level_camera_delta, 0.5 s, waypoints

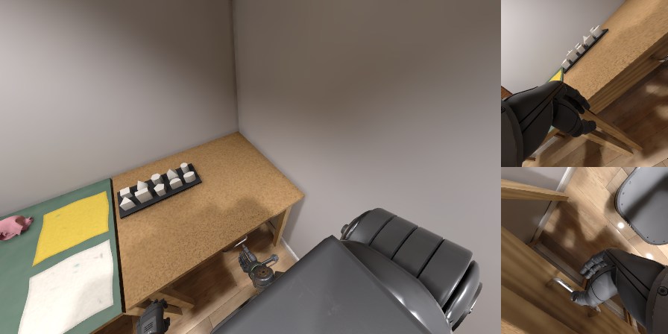R -26 793 248, -53 15 83, 7 99 -13, 34, tips 13 16 105, 18 63 105, 3 62 105, -11 63 102, -23 64 92. L -254 666 27, -9 99 15, 54 17 -82, 22, tips 12 -22 105, 18 -56 105, 3 -57 105, -11 -57 102, -23 -59 92. Base. Camera 1496, 0 72 69, 100 0 0

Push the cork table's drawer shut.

R513494489500498499523t500487500i500513500m500514500r500514500l500514499 L500496492500500500525t500515500i500485500m500486500r500485500l500486500 B500500500
